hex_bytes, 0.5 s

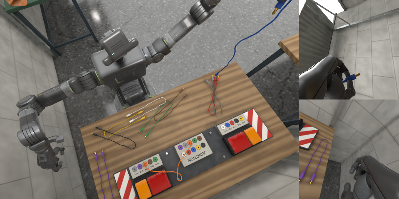R -474 740 -69, 0 100 0, 3 0 -100, 15, tips 17 26 106, 17 68 108, 6 43 74, -10 40 67, -22 39 60. L 317 241 319, 62 14 -77, 59 57 57, 2, tips 18 -34 106, 18 -57 108, 6 -46 62, -11 -44 55, -23 -42 51. Base. Camera 1781, -3 95 31, 100 4 0

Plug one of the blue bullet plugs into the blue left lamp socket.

800800800800800800D92800800800800800800800800800800800800800800800800800800800800800FF18008008007FF80E7F68008008007FD812808800800800800800800
